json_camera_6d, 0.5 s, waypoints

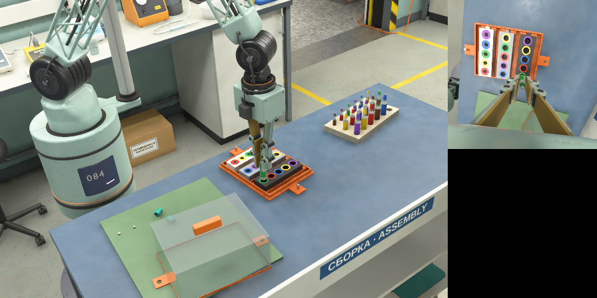R 112 35 1399, 9 82 56, 63 39 -67, 18. Base. Camera 930, -9 -82 -56
{"arm": {"position": [0.112, 0.035, 1.399], "rotation": [0.772, -0.412, 0.484, 0.629, 0.388, -0.674], "gripper": 0.018}, "base": [0.000, 0.000, 0.000]}

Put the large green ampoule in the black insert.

{"arm": {"position": [0.113, 0.041, 1.405], "rotation": [0.772, -0.411, 0.485, 0.630, 0.389, -0.672], "gripper": 0.014}, "base": [0.000, 0.000, 0.000]}
